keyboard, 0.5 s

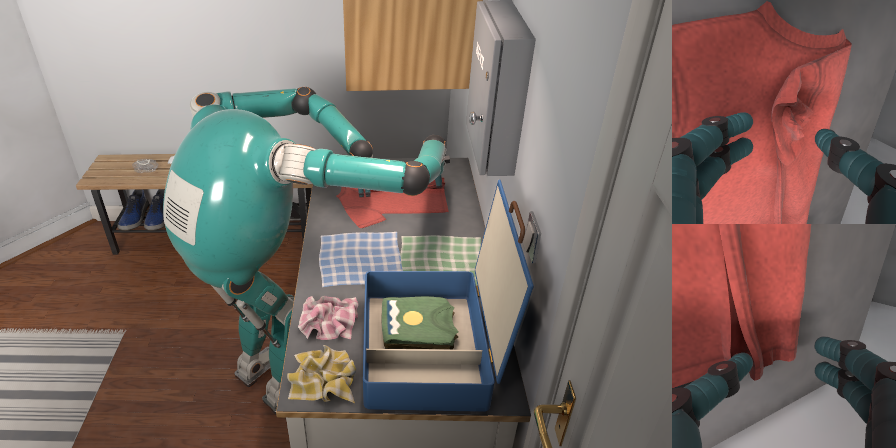R 310 1133 1808, 16 82 55, -5 -55 83, 50, tips 0 -34 145, 12 33 147, -12 33 147. L 49 1129 1764, 5 85 52, -1 -52 85, 50, tips 0 34 146, 12 -33 147, -12 -33 147. Base. Camera 1187, -3 59 80, 100 4 0

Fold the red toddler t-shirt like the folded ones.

R> r6 s4 k3 L> a1 r6 s4 k2 x1
